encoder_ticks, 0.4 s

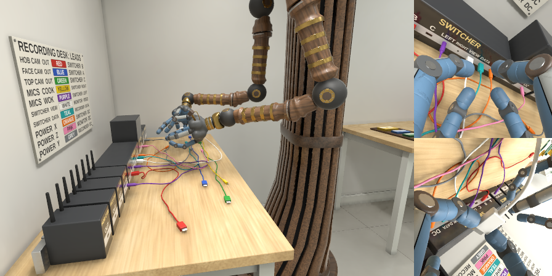R joints -21 -4 33 94 61 -94 -86, 529 -102 149, 11 85 -51, 16 49 86, 16, tips 0 -18 162, 115 0 177, 0 17 162, -116 0 177. L joints -22 -27 -9 107 -76 -29 -103, 536 80 164, 95 -3 -30, 30 -5 95, 38, tips 0 29 179, 29 0 179, 0 -29 178, -29 0 179. Torso joints 600. Base. Camera 303 1178 436, 6 -97 -25, -100 -5 -3
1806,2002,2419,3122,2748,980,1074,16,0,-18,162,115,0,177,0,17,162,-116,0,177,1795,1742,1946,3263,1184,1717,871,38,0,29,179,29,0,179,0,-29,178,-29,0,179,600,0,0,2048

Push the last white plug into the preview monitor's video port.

1814,2024,2412,2999,2917,958,987,1,0,-13,159,116,0,177,0,8,156,-116,0,177,1755,1708,1972,3263,987,1810,1239,38,0,28,179,28,0,179,0,-29,178,-29,0,179,600,0,0,2048
